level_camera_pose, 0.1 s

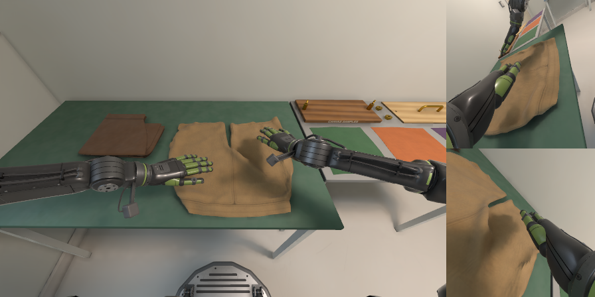R 186 496 416, -2 97 22, -25 -22 94, 29, tips 56 104 74, 26 143 97, 4 153 102, -17 142 101, -40 122 85. L -120 486 272, 23 97 12, -84 26 -47, 29, tips 55 -104 74, 27 -143 97, 4 -153 102, -18 -147 96, -40 -123 85. Base. Head 0 48. Camera 1312, 0 74 67, 100 0 0
R547624354498597522475478594029t500500500i500500500m500500500r500500500l500500500 L470622318523597512416526453029t500500500i500500500m500500500r500500500l500500500 B500500500 E500500

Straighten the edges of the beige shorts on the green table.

R547626357499597523481477595029t500499500m500499500r499503495l500500501 L474623313525596509412526460029i500499500l500499499
